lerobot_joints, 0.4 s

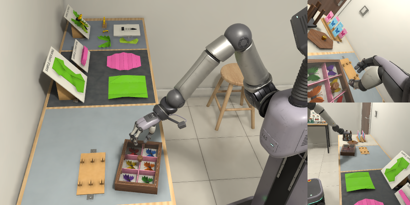R joints 156 5 -4 117 -25 16 15, 554 -173 154, 28 2 -96, 96 8 28, 28, tips 12 19 104, 20 60 105, 5 60 105, -8 34 55. Torso joints 673. Base. Camera 824 595 982, -30 -72 -62, -93 36 3
{"j1.pos": 155.8, "j2.pos": 5.2, "j3.pos": -4.2, "j4.pos": 117.5, "j5.pos": -24.9, "j6.pos": 16.0, "j7.pos": 15.0, "grip.pos": 35, "thumb_x.pos": 12.2, "thumb_y.pos": 19.0, "thumb_z.pos": 104.4, "index_x.pos": 20.0, "index_y.pos": 59.8, "index_z.pos": 105.2, "middle_x.pos": 5.3, "middle_y.pos": 60.0, "middle_z.pos": 105.1, "ring_x.pos": -8.3, "ring_y.pos": 33.9, "ring_z.pos": 55.5, "t1.pos": 673.3, "forward.pos": 0.0, "left.pos": 0.0, "turn_left.pos": 0.0}

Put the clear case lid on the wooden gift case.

{"done": true}
